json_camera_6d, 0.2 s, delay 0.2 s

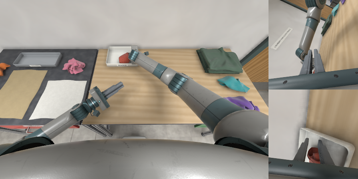R 2 -305 946, -1 -35 94, 0 94 35, 33. L -78 -27 641, 78 -54 32, 33 78 53, 7. Base. Head 0 60. Camera 1509, 0 -50 -87
{"right": {"position": [0.002, -0.305, 0.946], "rotation": [1.000, -0.005, 0.008, 0.002, 0.938, 0.346], "gripper": 0.033}, "left": {"position": [-0.078, -0.027, 0.641], "rotation": [0.537, 0.310, -0.784, 0.329, 0.779, 0.533], "gripper": 0.007}, "base": [0.000, 0.000, 0.000], "head": [0.001, 1.045]}

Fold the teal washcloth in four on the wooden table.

{"right": {"position": [0.009, -0.302, 0.916], "rotation": [1.000, -0.019, 0.002, 0.017, 0.953, 0.302], "gripper": 0.033}, "left": {"position": [-0.078, -0.027, 0.641], "rotation": [0.537, 0.310, -0.784, 0.329, 0.779, 0.533], "gripper": 0.009}, "base": [0.000, 0.000, 0.000], "head": [0.001, 1.045]}
